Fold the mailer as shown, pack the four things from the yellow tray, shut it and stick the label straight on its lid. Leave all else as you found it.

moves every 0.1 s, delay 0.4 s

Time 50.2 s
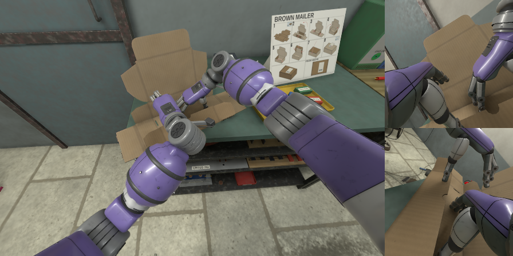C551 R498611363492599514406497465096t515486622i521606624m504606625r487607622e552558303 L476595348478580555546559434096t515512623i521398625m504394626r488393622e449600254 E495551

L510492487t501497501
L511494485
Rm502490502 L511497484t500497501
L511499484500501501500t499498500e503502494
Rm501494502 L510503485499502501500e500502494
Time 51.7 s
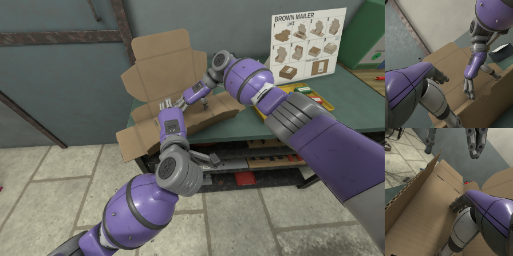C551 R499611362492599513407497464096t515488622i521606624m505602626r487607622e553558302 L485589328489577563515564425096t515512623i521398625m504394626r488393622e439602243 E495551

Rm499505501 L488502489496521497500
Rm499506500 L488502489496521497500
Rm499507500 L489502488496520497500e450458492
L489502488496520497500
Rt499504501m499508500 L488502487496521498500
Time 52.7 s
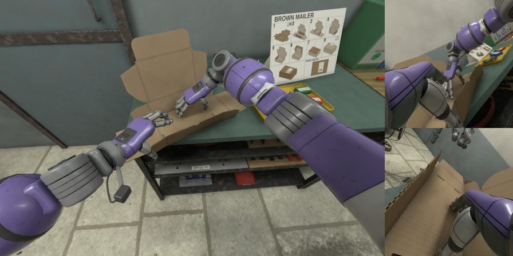C551 R499611362492599513407497464096t514489622i521606624m504603626r487607622e553558302 L476590314534582546465556425096t515512623i521398625m504394626r488393622e388573233 E495551

L473503487496513516500
L473504486496513516500
Rm501503500 L473504484496513516500
Rm501502500 L474505484496513516500
L480504488497511512500
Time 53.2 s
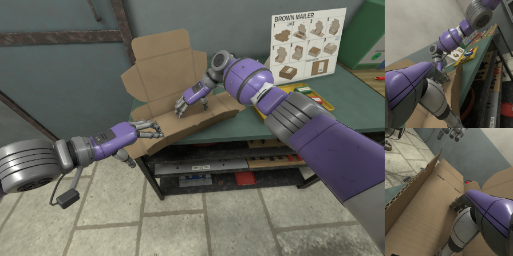C551 R499611362493599514407498464096t515489622i521606624m503609625r487607622e552558302 L464591305533590528434543438096t515512623i521398625m504394626r488393622e375545232 E495551

Rm501501500 L491502495498505506500
Ri501499501
Rt499505501
Rm501500501
hold
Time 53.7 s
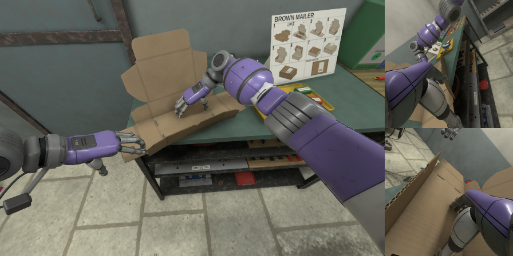C551 R499611363493599514407499464096t515489622i521607624m503609625r487607622e552558302 L452593296514597518415521452096t515512623i521398625m504394626r488393622e373534227 E495551

Rt499505501m501499501
L500502504
Rm501498501
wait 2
Rt499505501m501497502
Ri500501500
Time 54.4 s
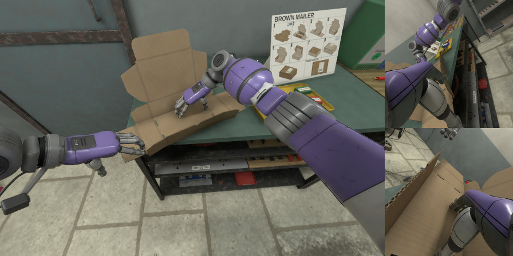C551 R499611363493599514407499464096t515488622i521605624m504608625r487607622e552558302 L452593296513597518415520451096t515512623i521398625m504394626r488393622e373534227 E495551

hold
hold
Rm502496501
hold
hold
Rm502495502
hold
hold
hold
Rm501494502
hold
hold
hold
Rm501493502
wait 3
Rm502492501
hold
Ri500500499
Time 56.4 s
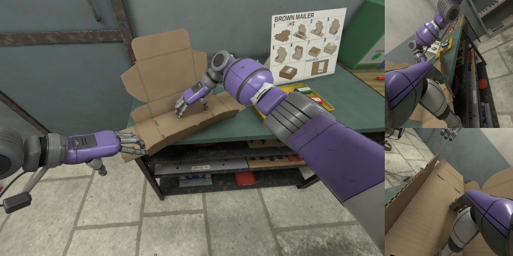C551 R499611362493599513407498464096t515487622i521606624m504608625r487607622e552558302 L452593297513598518415520451096t515512623i521398625m504394626r488393622e373535227 E495551

hold
Rm502492502
Ri500498500
Ri500499501
Ri500500501
Rt498506501m501491503
hold
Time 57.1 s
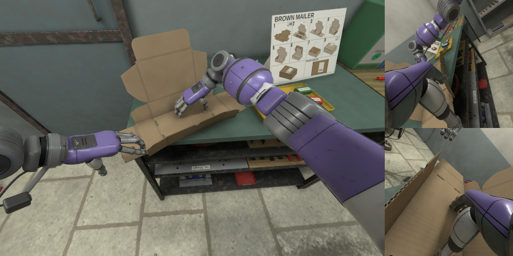C551 R498611362493599514407498464096t515487622i521605623m504607625r487607622e552558302 L452593297513597518415520451096t515512623i521398625m504394626r488393622e373535227 E495551

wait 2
Rt498506501i500501500
hold
Rm502490502 L505508498500502502500
L516521489500504506500
L518531490501503508500
L509534507
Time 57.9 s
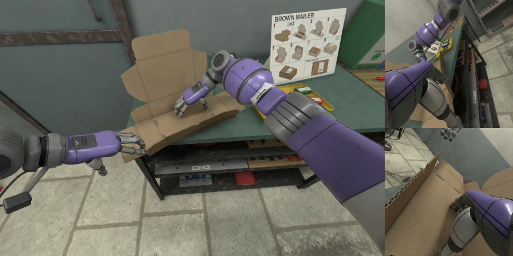C551 R498611362493599513407498464096t515487622i521605624m504607625r487607622e552558302 L452593297513597518415520451096t515512623i521398625m504394626r488393622e373535227 E495551

Ri500501499 L496528525499499502500
L490517536497496500500
L492506541495493499500
Ri500501500 L498503543494492500500
Ri500500501m502490502 L504502545492493500500
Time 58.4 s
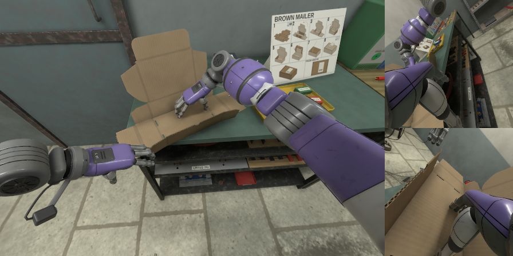C551 R498611362493599513407498464096t515487622i521605624m504607625r487607622e552558302 L457603295506598519412514455096t515512623i521398625m504394626r488393622e375541233 E495551

L507502546491495501500e518512541
L512502544491498501500r499499499e522509544
Rm502489502 L519503542491502501500
L527503531492507501500
L534502517495511501500
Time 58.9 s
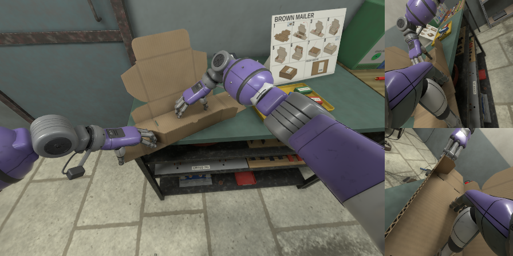C551 R498611363492599513407498464096t515487622i521607624m504607625r487607622e552558302 L455608314505599510417509445096t515512623i521398625m504394626r488394622e380549246 E495551

L531502506497510501500
L517502501499506500500i500494498
hold
Rm501489502 L500501502i501494498
Rt497507501 L491501500501497500500i501496499
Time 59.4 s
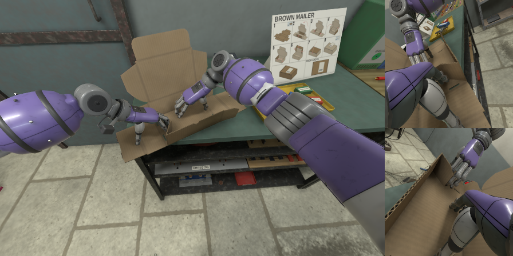C551 R498611362492599513407498464096t515486622i521605624m504607625r487607622e553558302 L466608330503600495413500450096t515512623i521399626m504394626r487393621e393554268 E495551

L474500495503491500500
L460499484505487499500
Ri500501499 L461498470507489498500i501499500
L468498468505490497500i500501500
L473498483499487495500
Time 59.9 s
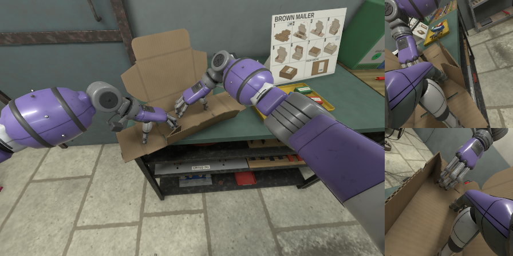C551 R498611362492599513407498464096t515486622i521605624m504607625r487607622e552558302 L469609330503600495411500454096t515512623i521393624m504394626r487393621e395555270 E495551

L475498500493485494500
Ri501503499m502489502 L476498508490484494500e495490493
L476497510490484494500
L476496510491484493500
Ri500502499 L476497510491484493500
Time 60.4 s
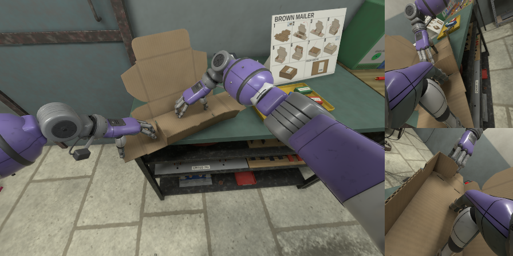C551 R498611362492599513407498464096t515487622i521604625m503607625r487607622e552558303 L452607319507600503424508436096t515512623i521394624m504394626r487393621e381549248 E495551

Ri500502499 L477497510491484494500
Rm502489502 L476497515491485494500
L473498523492486494500
L474501533493489496500
L479505543496494498500
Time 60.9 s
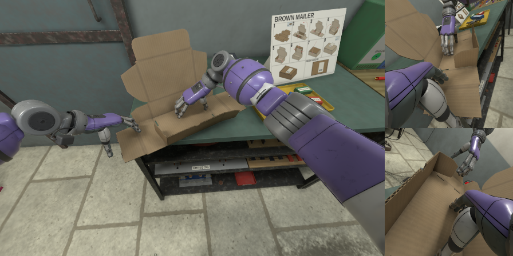C551 R498611362492599513407498464096t515487622i521606624m504607625r487607622e552558302 L440605322520598491445504416096t515512623i521394624m504394626r487393621e378546244 E495551

Ri500503498 L495507540
L517507523501500501500
L531505500503502503500
L532504482506506505500e495495493
Ri501504498 L530503475509509508500
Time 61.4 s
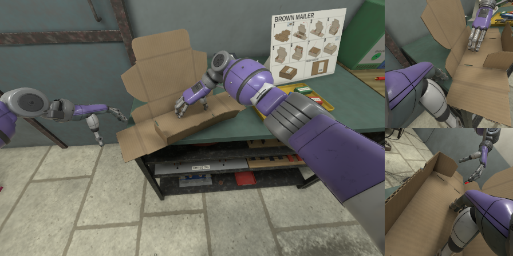C551 R498611362492599513407498464096t515487622i521605624m504607625r487607622e552558302 L428604334531594484464496407096t515512623i521394624m504394626r487393621e381547250 E495551

L531503480510511510500
L537504488510512510500
Ri500504498 L540505498508510510500
L543505504505508510500
Ri500505497 L544504509501505508500i501500500
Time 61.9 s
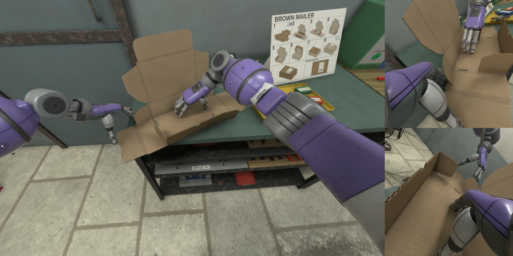C551 R498611362492599513407498464096t515486622i521605624m504607625r487607622e552558302 L439606334524597490458501409096t515512623i521394624m504394626r487393621e382548253 E495551

L541504515499501505500
Ri500506497 L535504524499499503500
L524503525499498502500
L512502516r500499500
Ri500501500m502488503
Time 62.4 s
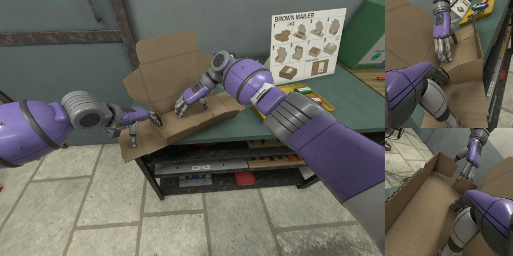C551 R498611362492599513407498464096t515487622i521605624m504607625r487607622e552558302 L459608332506600499444502417096t515512623i521394624m504394626r487393621e389553262 E495551

Ri500499500
hold
Rm502488502
L500502502500500500500r500500501
hold
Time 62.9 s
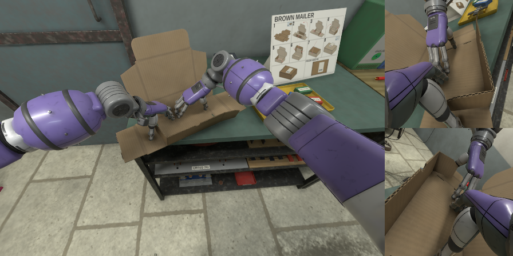C551 R498611362492599513407498464096t515487622i521607624m504607625r487607622e552558302 L470609340503600497446499416096t515512623i521394624m504394626r487393621e398556272 E495551

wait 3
Lr500499499
hold
hold
L495500497
Rm502488501 L479499484500501498500e479492480
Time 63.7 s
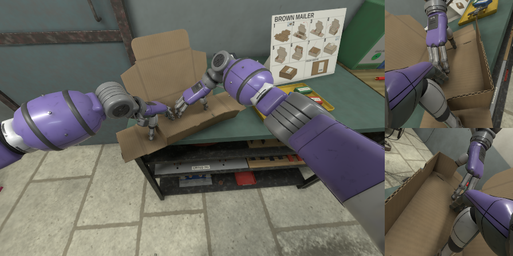C551 R498611362492599513407497464096t515487622i521606624m504607626r487607622e552558302 L470609340503600498446500416096t515512623i521394624m504394626r488393622e398556272 E495551

L462498475500501496500e465486464
L450497477499499494500
L449496481498495494500
Rm502488502 L459494475496489498500
L471493465495485503500
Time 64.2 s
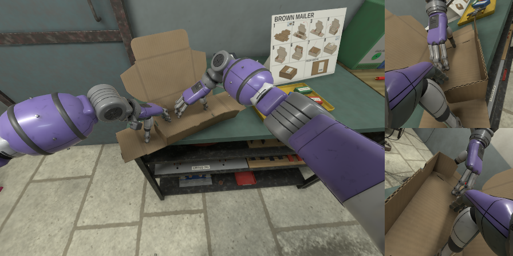C551 R498611362493599513407498464096t515487622i521606624m504607625r487607622e552558302 L464609335504600498445501416096t515512623i521394624m504394626r488393622e395555269 E495551

L480492460494483506500r500501500
L482492459493483507500
Rm502488503 L483491460493482507500
L483493462493483506500
L483497461494482506500
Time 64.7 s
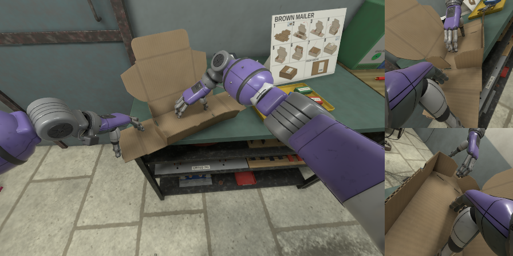C551 R498611362493599513407498464096t515486622i521606624m504607625r487607622e552558302 L444605320508600495459499409096t515512623i521394624m504394626r488393621e380547248 E495551

L485506466495485504500
L490521480498491500500
L496531494500496496500
L505528503501499496500
L512511508500500499500
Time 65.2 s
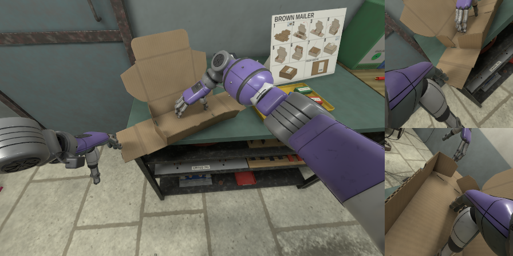C551 R498611362492599513407498464096t515487622i521606624m504607625r487607622e552558302 L435602298500599486491486401096t515512623i521394624m504394626r488394621e375540235 E495551

L513480510496500507500e505508526
L513457510493501513500i501499500e510504540
L516452511491501515500e515504552
L519459512490501516500i503495499
L520467513490501516500i504494498
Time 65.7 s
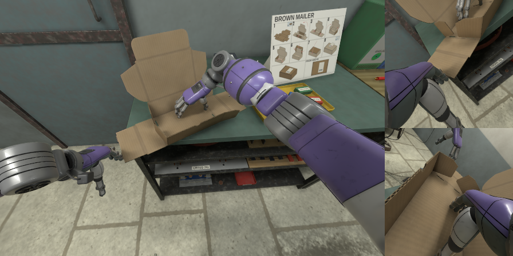C551 R498611362492599513407498464096t515487622i521606624m504607625r487607622e553558302 L436611296503599485497485401096t515512623i519397625m504394626r488394621e375542233 E495551

L523471515490502517500i504493498e537498566
L525477516489502517500i504493497e542487563
L526482517491502514500i504493497e541481554
L524492515497501504500e525488530
Rm501488502 L519502512504501495500i503498500
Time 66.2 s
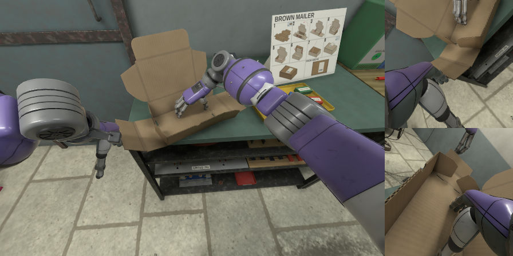C551 R498611362492599513407498464096t515487622i521606624m504606625r487607622e553558302 L443590300478593470503470405096t515512623i519398625m504394626r488394621e384544258 E495551

L511508508508503490500i502502501
L506512505511505488500i501504502
L503513503512505488500
L503514503512505487500i500503501
L504514505511505487500
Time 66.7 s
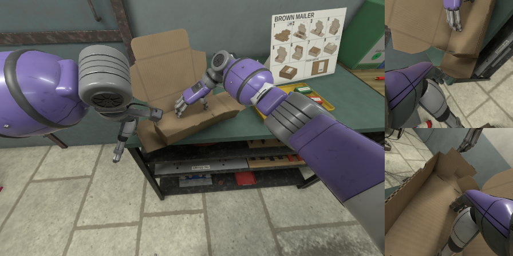C551 R498611362492599513407498464096t515487622i521606624m504607625r487607622e552558302 L454585306469589467505466406096t515512623i522394624m504394626r488394621e398540278 E495551

Rt498507501 L506515507509506487500i500501500
L508518508508506486500
L509521509507506485500i500501500
L508523509506505484500
L507524509505505484500
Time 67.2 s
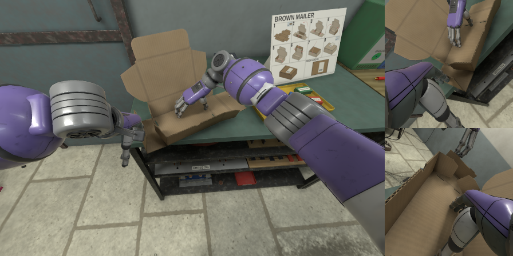C551 R498611362492599513407498464096t515487622i521606624m504606625r487607622e553558302 L457592308487598488491487401096t515512623i522400626m504394626r488394621e390544267 E495551

L506525508505505484500
Rm502488501 L505522506505504485500i500501500
L502514504503502491500i500502501
L497501501502502497500i500498500
Rm502488502 L483485494503505500500i500493499
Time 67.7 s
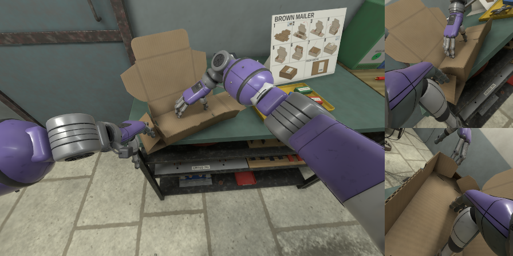C551 R498611362492599513407498464096t515487622i521606624m504607625r487607622e553558302 L462602312513599499480502402096t515513623i521401626m504394626r488394621e384550255 E495551

Rt499507502i500499501 L468474487506509501500i500493498
L458476483507512503500i500495499
L454485482507515505500i500497499
L454492482506516507500
Rm502489503 L460496485506514507500
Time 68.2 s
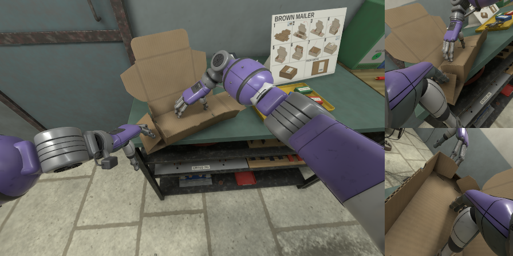C551 R498611362493599513407498464096t515487622i521606624m504607625r487607622e552558302 L458602311523597505474511404096t515512623i521398625m504394625r488394621e380549246 E495551

Ri501501500 L477499492504509504500
hold
Rt499506501 L500501502
hold
Rt498506501
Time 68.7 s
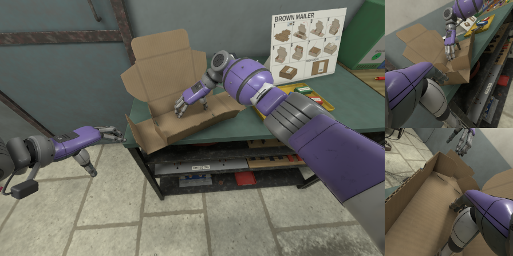C551 R498611362492599513407498464096t515486622i521605624m504606625r487607622e552558302 L437596302516598513450519415096t515512623i521395625m504394625r488394621e373531222 E495551

Ri500502499
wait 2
Rm502489502
Ri500503499
hold
Ri500503499
hold
Ri500499500
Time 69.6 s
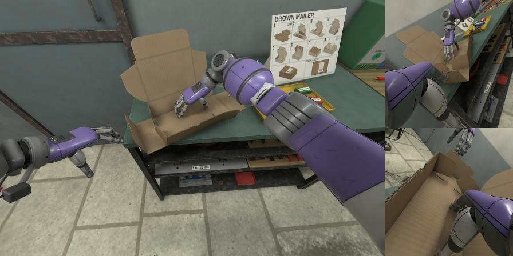C551 R498611362492599513407497464096t515487622i521604625m504606626r487607622e552558302 L436596302516598513449519416096t515512623i521396625m504394625r488394621e373530220 E495551

hold
hold
hold
hold
Rm501489501
hold
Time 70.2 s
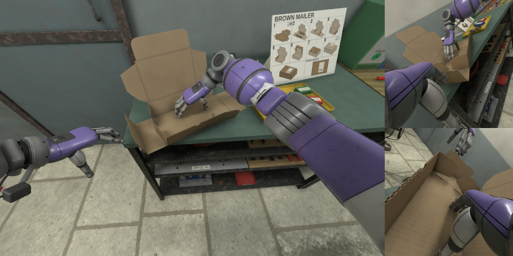C551 R498611362492599513407497464096t515487622i521606624m504606625r487607622e552558302 L436596302516598513449519416096t515512623i521396625m504394625r488394621e373530220 E495551

hold
Rm502490502
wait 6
Ri500499500
Ri500498501m502490503
Ri500497501
Ri499495501
hold
Ri500495501
hold
Ri500495502
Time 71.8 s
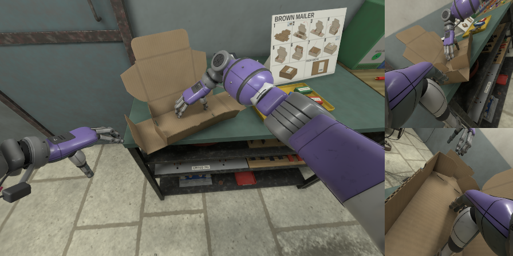C551 R498611362492599513407498464096t515487622i521605624m504606625r487607622e552558302 L436596302516598513449519416096t515512623i521396625m504394625r488394621e373530220 E495551

Ri500494502
Ri500493502
Ri500492502
hold
Rm502491501
Rt498506501
hold
Rm501492501
Ri501493501
Rm501493501
hold
Ri501491502m501494501
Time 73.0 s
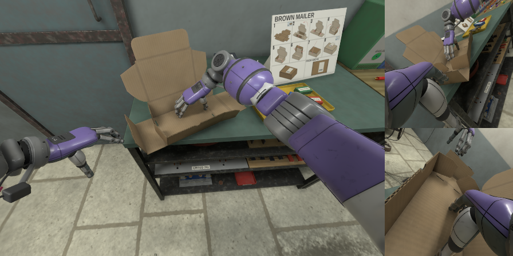C551 R498611362492599513407497464096t515486622i520600626m504605626r487607622e552558302 L436596302516598513449519416096t515512623i521396625m504394625r488394621e373530220 E495551

Ri501492502
Ri501491502 Le501501500
Ri501490503m501495501 Le501501500
Ri501490502 Le501501500
Le501500500
Ri502493501 Le501500501
Ri502496501m501496501 Le501500501
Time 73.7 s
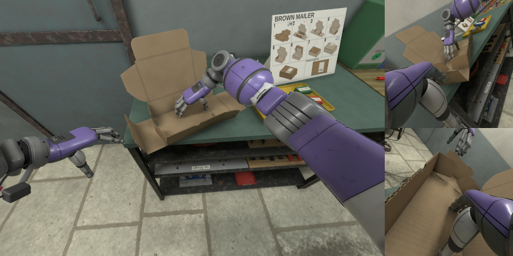C551 R498611362492599513407497464096t515486622i520601625m504605625r487607622e552558302 L436596302516598512449519416096t515512623i521396625m504394625r488394621e373530220 E495551

Ri502498500m501497501 Le501501501
Ri502499500 Le501501500
Ri502501500
Ri502502500m500498501
Ri502502499
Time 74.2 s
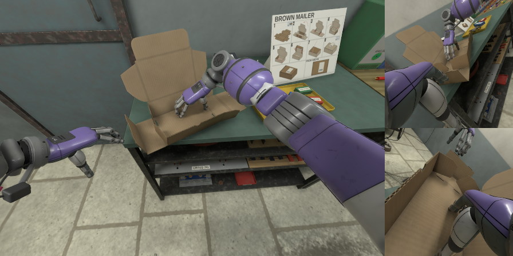C551 R498611362492599513407497464096t515486622i521598627m504604625r487607622e552558302 L436596302516598513449519416096t515512623i521396625m504394625r488394621e373530220 E495551

Ri502503499
hold
Rt499505501i502505499
Ri502505498m500497501
Ri501505498
Ri501505498m500497501
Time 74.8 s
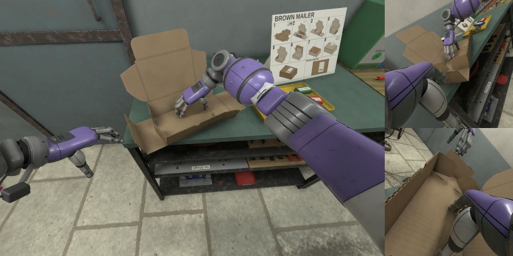C551 R498610362492599513407498464096t514488622i521601626m504606625r487607622e553558302 L436595302516598513449519416096t515512623i521396625m504394625r488394621e373530220 E495551

Ri501505498
hold
Ri500501500
Ri499498501
Le499499500
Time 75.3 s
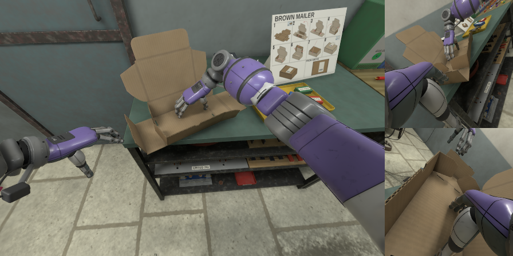C551 R499611362493599513407498464096t514488622i522606624m504606625r487607622e553558302 L436595302516598513449519416096t515512623i521396625m504394625r488394621e373530220 E495551

Rt500504501 Le499499500
Le499499500
Rm501498502 Le499500500
Le499500500
Le499500500
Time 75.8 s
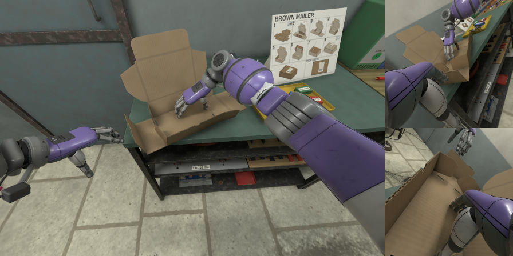C551 R499611362493599513407498464096t514488622i521607624m504606625r487607622e553558302 L436596302516598513449519416096t515512623i521396625m504394625r488394621e373530220 E495551

Le499500500
Le499500500
Le500484508
Le500479511
Rt501504500 Le501474515
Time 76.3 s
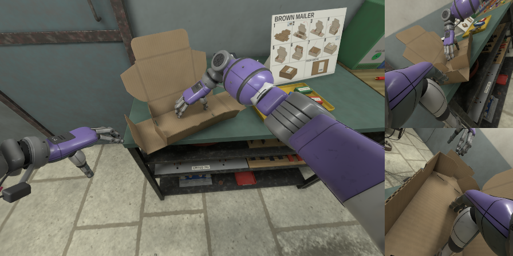C551 R498611362493599513407498464096t514488622i521606624m504606625r487607622e552558302 L436596302516598513449519416096t515512623i521396625m504394625r488394621e373530220 E495551

Le501470518
Le502466522
Rt501504501 Le504467526
Le504470524
Le504479517
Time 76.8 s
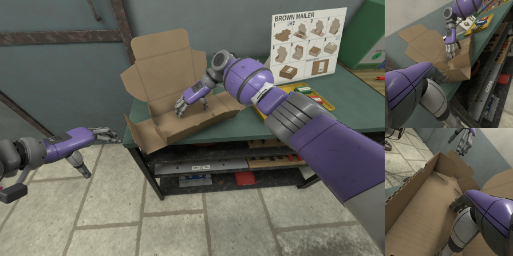C551 R499610362493599513407498464096t515488622i521606624m504606625r487607622e553558302 L434595302515598513451519415096t515512623i521396625m504394625r488394621e373527220 E495551

Le503485509
Le504488509
Lt500499501i500501501m500501500r500501500
L503502504503501497500t500495501i500504501m500505500r500505500e498509497
L508503506509502493500r500505500e493531485
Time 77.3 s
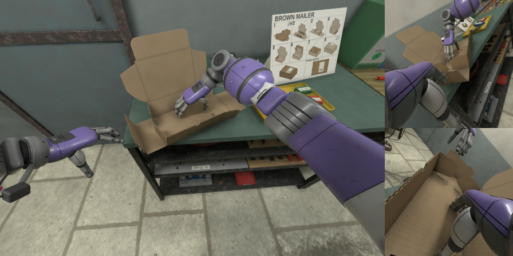C551 R499610362492599513407498464096t515488622i521606624m504606625r487607622e553558302 L436595302516598513449519416096t515512623i521396625m504394625r488394621e374514228 E495551

Rt501504501m501498501 L510505508513503490500m500500499
L510504508514503489500t500492502i500505501m500501500
L511505508514504489500t500499501i500501500
L511505508514504489500t500494502i500503501m500503501
Rt502504501 L509506507513503490500t500489502i500505501m500505500
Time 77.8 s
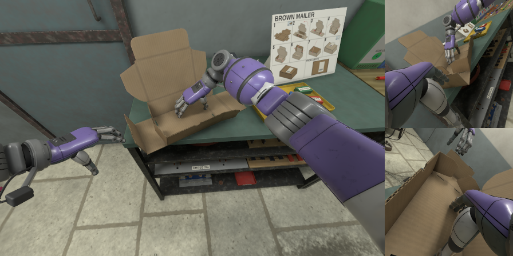C551 R499610362493599513407498464096t515488622i521606624m504607625r487607622e553558302 L439596303522595520448529419095t515508624i521399626m504398625r488398621e374516228 E495551

L508506506513503490500t500485502i500508501m500505500e510547482
L509507506514503489500t500490501i500506501e514550483
L509508506514503489500t500513497i500493498m500497500e516548486
L509507507514503489500e518544491
L509508507514504489500e520542494
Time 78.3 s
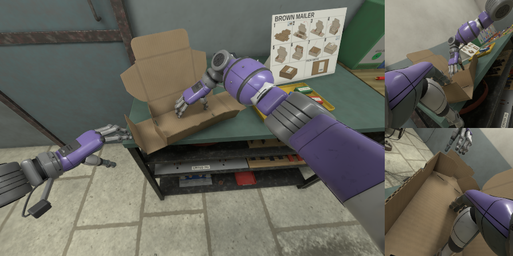C551 R499611362493599514407498464096t515488622i521606624m504606625r487607622e553558302 L445597307541582540452557433078t515497627i521405627m504402625r488399621e374541218 E495551

L509509506514504489500
Rm500498501 L508510506514504490500i500499500
L508510506514503490500
L509511507513503489500
L511510509511503490500
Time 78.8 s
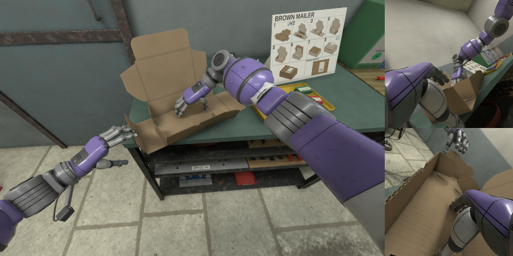C551 R499610362493599514407498464096t515488622i521606624m504606625r487607622e553558302 L450600310558560555461580454091t515506624i521400625m504400625r488399621e383564211 E495551

L515508514509502493500
L518504518505501497500
L520502520
L516497517500501500500
L507489510
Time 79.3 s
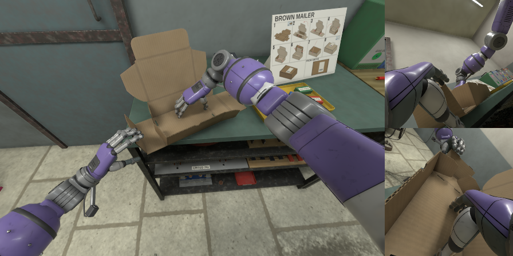C551 R499610362493599514407498464096t515488622i521606624m504606625r487607622e553558302 L456604314570534563475594476093t515507624i521399625m504400625r488399621e395582214 E495551

L501483505500502500500
Rt502504501 L500482505500503500500t499498501
Rm501498502 L502481508499503501500
L505480511497502503500t498496501
L510482514494502507500t497494501
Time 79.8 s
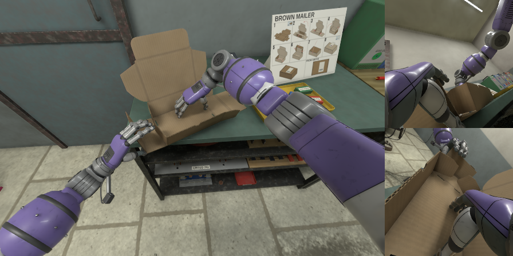C551 R499610362493599514407498464096t515488622i521606624m504606625r487607622e553558302 L463601320571531563476595480094t516509624i521399625m504400625r488399621e401588222 E495551

L514485516492501510500t496494501
L518489517490500513500t496494501
L520494517488497514500t495493501
L518497516488494515500
Rt503504501 L515500515489491513500t494494501
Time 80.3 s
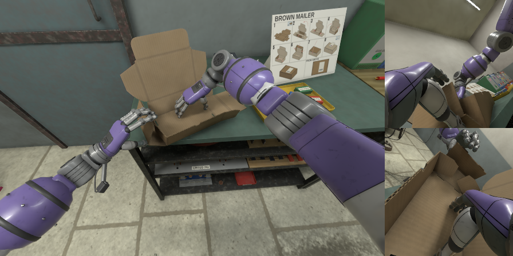C551 R499610362493599514407498464096t515488622i521606624m504606625r487607622e553558302 L466592324572539557469592475095t518510624i521400625m504400625r488399621e395583226 E495551

L510502513491488510500
L505503510492486507500
L501504509492484506500t495495501
Rm501498501 L500504509493483505500
L500504509493483504500
